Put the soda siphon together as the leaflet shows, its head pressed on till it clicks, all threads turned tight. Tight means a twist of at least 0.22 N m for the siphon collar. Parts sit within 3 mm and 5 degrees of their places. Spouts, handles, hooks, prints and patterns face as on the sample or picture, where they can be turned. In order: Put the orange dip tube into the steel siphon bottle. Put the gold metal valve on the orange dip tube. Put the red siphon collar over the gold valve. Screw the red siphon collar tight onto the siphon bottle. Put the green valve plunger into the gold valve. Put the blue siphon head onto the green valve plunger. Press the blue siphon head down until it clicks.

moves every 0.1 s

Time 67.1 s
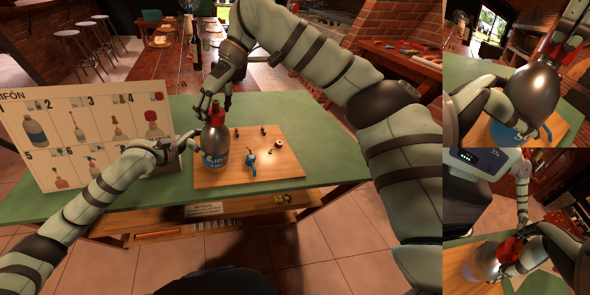C549 R496557326500600501422500437055t513505605i520573606m505573605e570537306 L494587326595531494493500400081t513511603i517413604m503413606e403602256

Rt500512500i500489500m500488500 Lt498487502i499519503m501512501
R500500498500502500500t500503500i500496500m500496500
R501500498500510500500t500504499m500499499
R501499499500521500500t501513498i499497499m500496498
R501499499500534500500t503520497i499493499m500492498
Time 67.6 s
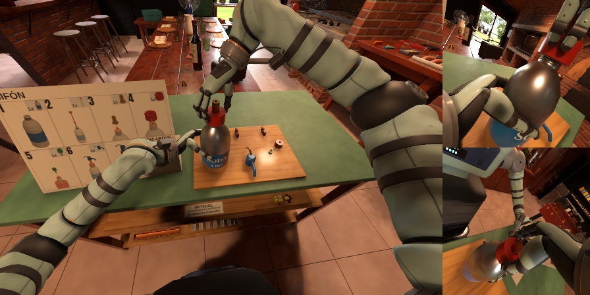C549 R496557326500600500413500450044t512511604i521568605m505567605e574537305 L494587326595531494493500400081t513511603i517413604m504413606e403602256

R501499499500545500500t503518497
R501499499500550500500t503520497i499490499m500489498
R500499498500550500500
R500499498500550500500
R500499499500551501500
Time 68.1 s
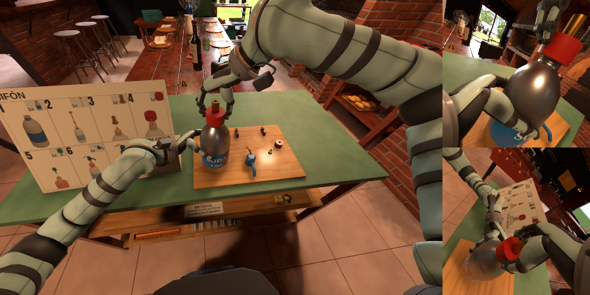C549 R496558326501600500407501537042t512512604i521567605m505566605e586528299 L494587326595531494493500400081t512511603i517413604m504413606e402602256

R500499499501551500500
R500499498500550500500
R499499499500551500500 Lt500488502
R499499499501551499500
R499499499501551499500
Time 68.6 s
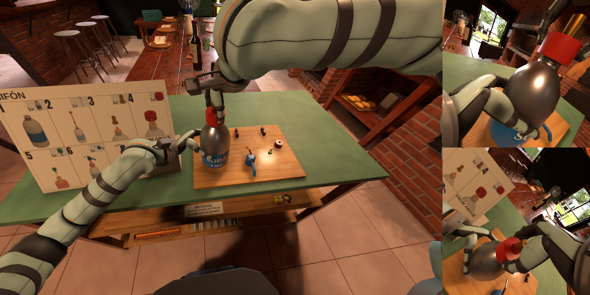C549 R496558326500600499477501597042t512512604i521567605m505566605e576510296 L494587326595531494493500400081t512511603i517413604m504413606e402602256

R500499499500551499500
R500499499500551499500
R500499499501550499500
R500499499501542498500
R500499500500531499500
